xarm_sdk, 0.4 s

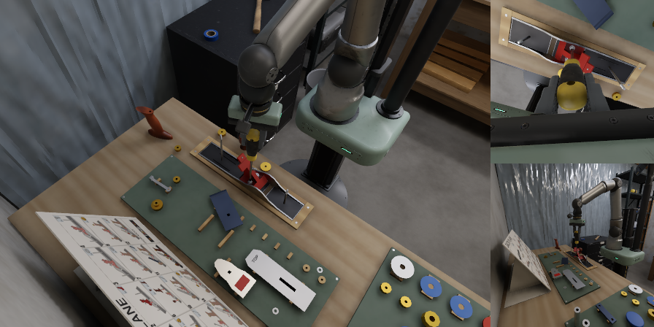R 441 -45 1031, 0 0 -100, 44 -90 0, 31. Base. Camera 846 237 1639, -46 -34 -82, -62 78 3
arm.set_servo_cartesian([440.8, -44.7, 1030.8, 179.9, 0.1, 25.9])
arm.set_gripper_position(239)
base.move(0.0, 0.0, 0.0)

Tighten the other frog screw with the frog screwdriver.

arm.set_servo_cartesian([441.6, -43.3, 1030.7, 180.0, 0.0, 74.9])
arm.set_gripper_position(167)
base.move(0.0, 0.2, 0.0)
